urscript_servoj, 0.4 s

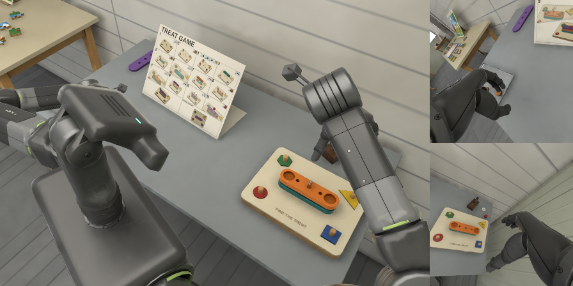R joints 115 34 -73 102 -99 101 -114, 454 -112 459, 0 0 -100, 100 0 0, 96, tips 15 -12 123, 21 106 124, 4 106 125, -13 107 122, -28 104 102. L joints 92 122 -114 118 38 -65 90, 180 638 94, 0 0 -100, -24 -97 0, 39, tips 15 -20 124, 23 -74 125, 6 -74 125, -10 -40 66, -21 -39 59. Torso joints 327. Base. Camera -32 -346 1010, 39 52 -76, 81 -59 1
servoj([2.0034, 0.5998, -1.2812, 1.7886, -1.7260, 1.7603, -1.9919]) # right
rq_move(0) # right
set_thumb([0.015, -0.012, 0.123]) # right
set_index([0.021, 0.106, 0.124]) # right
set_middle([0.004, 0.106, 0.125]) # right
set_ring([-0.013, 0.107, 0.122]) # right
set_little([-0.028, 0.104, 0.102]) # right
servoj([1.6060, 2.1268, -1.9846, 2.0604, 0.6708, -1.1317, 1.5739]) # left
rq_move(152) # left
set_thumb([0.015, -0.020, 0.124]) # left
set_index([0.023, -0.074, 0.125]) # left
set_middle([0.006, -0.074, 0.125]) # left
set_ring([-0.010, -0.040, 0.066]) # left
set_little([-0.021, -0.039, 0.059]) # left
set_torso([0.327])
set_base([0.000, 0.000, 0.0000])

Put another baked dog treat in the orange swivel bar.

servoj([1.5887, 2.1658, -1.9751, 1.7799, 0.7730, -0.9744, 1.4483]) # left
set_thumb([0.015, -0.020, 0.125]) # left
set_little([-0.021, -0.039, 0.060]) # left
set_base([0.000, 0.000, -0.0002])
